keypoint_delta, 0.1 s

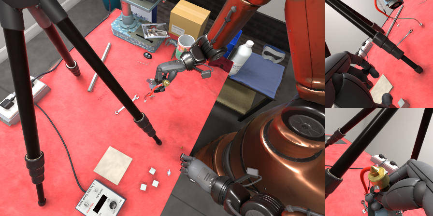R 22 499 299, -33 80 -51, -94 -29 15, 0, tips 12 46 100, 17 31 100, 4 27 97, -8 37 47. L 114 527 44, -19 97 15, 75 24 -61, 18, tips 14 -18 90, 14 -61 92, 5 -36 62, -9 -34 55. Camera 1466, 6 91 41, 100 -6 0

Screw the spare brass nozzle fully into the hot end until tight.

R488471521483501511484501516t504518489i493485488m499497498r500499500 L500500500504501497497499503t500500500i500500500m500500500r500500500
